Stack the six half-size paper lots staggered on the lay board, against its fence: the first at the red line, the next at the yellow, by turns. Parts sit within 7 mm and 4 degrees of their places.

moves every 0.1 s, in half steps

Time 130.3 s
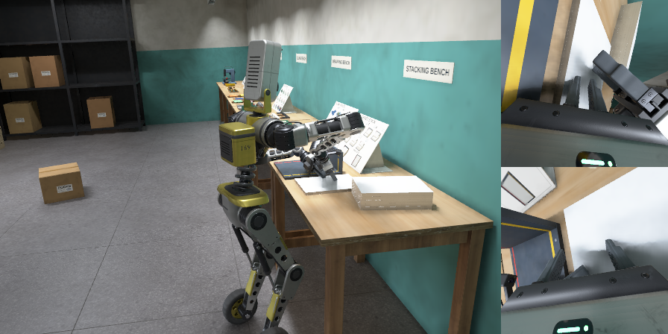C518 R601665726546578542515540409076e605583650 L591668727556550434508417445016e490651774

R500530498502500506504
hold
R500528494500500506504
hold
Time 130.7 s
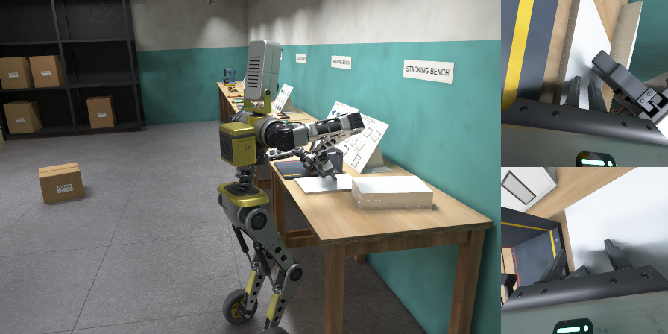C518 R601665727546578543515540410072e605584649 L591668727556550434508417444016e490651774

hold
R502516492496502504510
R501502490492502502513
R503476484486502501500 L502498502
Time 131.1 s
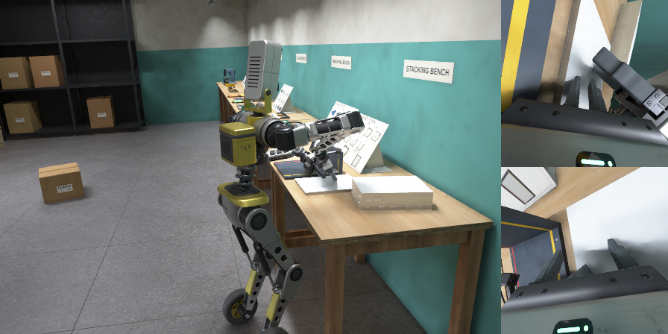C518 R601665726545580539514537408085e605582650 L591668726555549433508417445016e490652774

R505450478480502497511 L500492508
R501422482480500495500e482422503 L499480510502500500500
R495414478476500497504 L497464512
R492416472476500497500 L495444516500502498500
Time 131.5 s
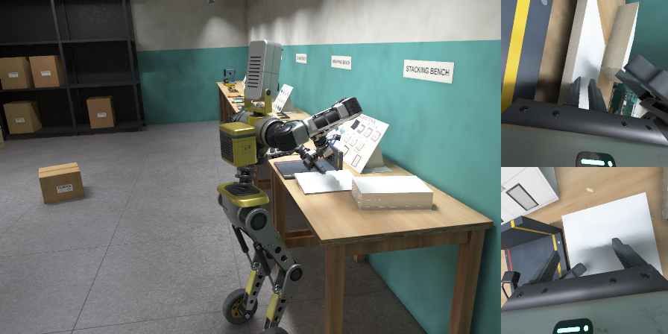C518 R602651722548584527515523404098e601568650 L591664728555551433509417444016e491650775

R490418468478500497505 L493426522502502498500
R490418466478500499500 L491410527502504500500
R490420466478500499504 L489402527502504500500
R490420466478502497500 L490398529500504498500
